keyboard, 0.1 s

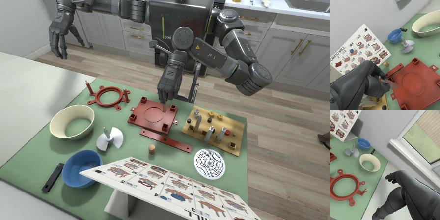R -387 330 612, 0 100 0, -33 0 -94, 96, tips 15 -12 123, 21 106 124, 4 106 125, -13 107 122, -28 104 102. L 13 421 413, 1 100 0, 38 0 92, 1, tips 15 -36 124, 16 -59 125, 7 -45 62, -10 -42 56, -22 -42 51. Base. Camera 562, 2 76 65, 100 -3 0

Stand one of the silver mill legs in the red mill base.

L> a23 s1 q1 x1
